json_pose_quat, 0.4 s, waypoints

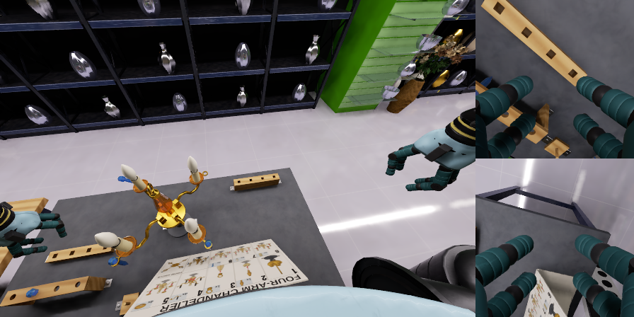R 275 -468 400, 0 0 -100, -96 -27 0, 33, tips 18 -25 131, 19 24 131, -19 24 131, -19 -24 131. L 356 533 203, 0 -1 -100, 66 -75 1, 34, tips 18 25 131, 19 -25 131, -19 -25 131, -19 25 131. Base. Head -10 50. Camera 127 -13 737, 63 -11 -77, -17 -98 0
{"right": {"position": [0.275, -0.468, 0.400], "rotation": [0.000, 0.798, -0.602, 0.001], "gripper": 0.033, "thumb": [0.018, -0.025, 0.131], "index": [0.019, 0.024, 0.131], "middle": [-0.019, 0.024, 0.131], "ring": [-0.019, -0.024, 0.131]}, "left": {"position": [0.356, 0.533, 0.203], "rotation": [0.004, 0.936, 0.352, -0.001], "gripper": 0.034, "thumb": [0.018, 0.025, 0.131], "index": [0.019, -0.025, 0.131], "middle": [-0.019, -0.025, 0.131], "ring": [-0.019, 0.025, 0.131]}, "base": [0.000, 0.000, 0.000], "head": [-0.174, 0.874]}

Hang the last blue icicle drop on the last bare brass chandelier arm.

{"right": {"position": [0.275, -0.468, 0.401], "rotation": [0.001, 0.798, -0.602, 0.001], "index": [0.019, 0.025, 0.131]}, "left": {"position": [0.248, 0.611, 0.163], "rotation": [0.000, 0.940, 0.340, -0.001], "index": [0.019, -0.024, 0.131], "middle": [-0.019, -0.024, 0.131], "ring": [-0.019, 0.023, 0.131]}}
